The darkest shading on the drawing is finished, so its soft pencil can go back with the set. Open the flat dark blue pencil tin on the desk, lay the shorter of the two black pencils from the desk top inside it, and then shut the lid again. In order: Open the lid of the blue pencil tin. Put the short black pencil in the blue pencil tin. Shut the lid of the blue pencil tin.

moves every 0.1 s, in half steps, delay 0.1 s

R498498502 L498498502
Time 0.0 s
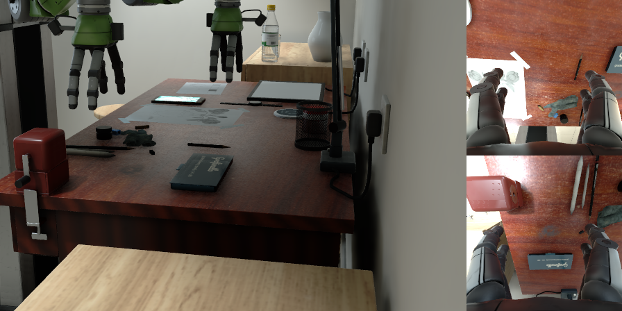C517 R438555531500600500517500599126t518426647i518574647m482574647r482426647e393514590 L499555606500600500483500401126t518574647i518426647m482426647r482574647e443508656

Rt500508503i500496502m500496502r500504502
Rt500537510i500481507m500481507r500519507
Rt500568507i500458510m500458510r500542510
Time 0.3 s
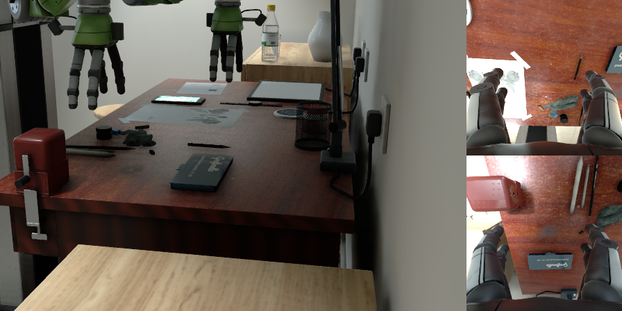C517 R438555531500600500517500599126t518428647i518573647m482573647r482427647e393514590 L499555606500600500483500401126t518574647i518426647m482426647r482574647e443508656

Rt500589489i500447507m500447507r500553507
Rt500575476i500453502m500453502r500547502
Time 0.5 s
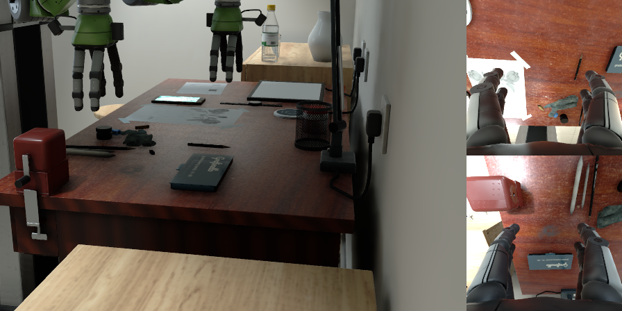C517 R438555531500600500517500599051t518479657i518546656m482546656r482454656e393514590 L499555606500600500483500401126t518574647i518426647m482426647r482574647e443508656

Rt500542479i500472499m500472499r500528499
Rt500518489i500491499m500491499r500509499
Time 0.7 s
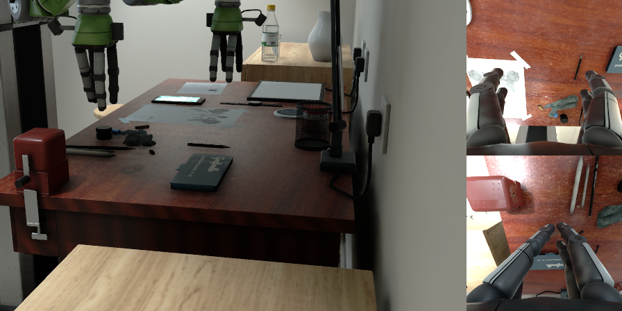C517 R438555531500600500517500599000t518521645i518530658m482518657r482482657e393514590 L499555606500600500483500401126t518574647i518426647m482426647r482574647e443508656

Rt499513490i500484498m500502500r500498500
Rt495505495i500475490m500494492r500506492
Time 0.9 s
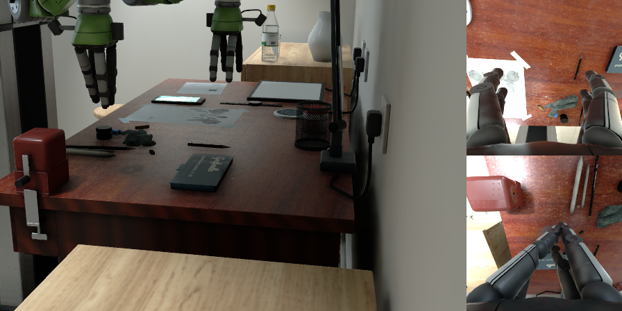C517 R438555531500600500517500599000t518522645i518531658m482512656r482488656e393514590 L499555606500600500483500401126t518574647i518426647m482426647r482574647e443508656

Rt487490500i500476473m500493474r500507474
Rt486480503i500482458m500496458r500504458
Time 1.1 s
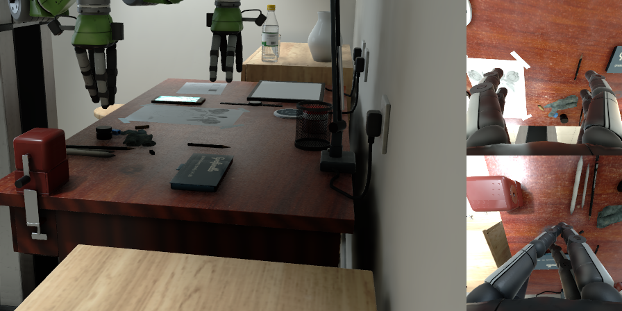C517 R438555531500600500517500599000t516519645i518526655m482507652r482493652e393514590 L499555606500600500483500401126t518574647i518426647m482426647r482574647e443508656

Rt488482501i500488460m500505462r500495462
Rt495488500i500499477m500502477r500498477
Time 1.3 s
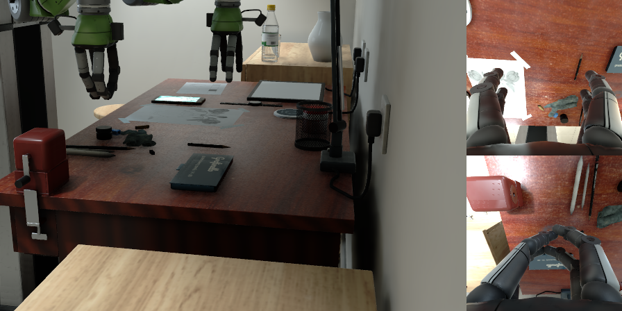C517 R438555531500600500517500599000t505506647i518510626m482507625r482493625e393514590 L499555606500600500483500401126t518574647i518426647m482426647r482574647e443508656

Rt497495499i500504491m500502493r500498493
Ri500502495m500503497r500497497
